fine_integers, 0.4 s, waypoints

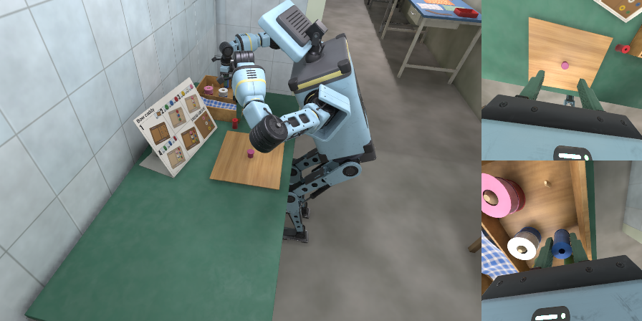R 607 -319 72, 0 1 -100, -1 -100 -1, 31. L 382 286 283, 0 1 -100, 1 -100 -1, 65. Base. Camera 187 1241 912, 14 -72 -68, -97 -22 3
60668,-31882,7226,-31311,139,59,3136,38187,28563,28339,-31346,-176,-72,6463,0,0,0

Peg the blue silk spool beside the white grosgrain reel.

60612,-31901,6040,-31316,138,53,2657,38192,28563,28333,-31346,-175,-70,6463,2,-1,0
